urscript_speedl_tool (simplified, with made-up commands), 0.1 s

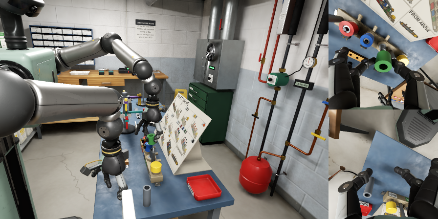R -146 478 499, 1 100 0, -71 1 70, 51, tips 0 -35 145, 23 102 129, 0 34 147, -23 102 129. L -38 417 760, 1 100 -5, 71 -4 -70, 31, tips 0 26 145, 23 -83 143, 0 -23 146, -23 -84 142. Base. Camera 564, 2 35 94, 100 -5 0

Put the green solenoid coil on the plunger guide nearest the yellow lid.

right: speedl(in_tool([0.000, 0.000, 0.000, 0.00, 0.00, 0.00]), a=5)
right: rq_move(151)
right: set_thumb([0.000, 0.000, 0.000])
right: set_index([0.000, 0.000, 0.000])
right: set_middle([0.000, 0.000, 0.000])
right: set_ring([0.000, 0.000, 0.000])
left: speedl(in_tool([-0.004, 0.002, 0.068, 0.00, 0.00, 0.00]), a=5)
left: rq_move(222)
left: set_thumb([0.000, 0.000, 0.000])
left: set_index([0.000, 0.000, 0.000])
left: set_middle([0.000, 0.000, 0.000])
left: set_ring([0.000, 0.023, 0.010])
set_base([0.000, 0.000, 0.00])
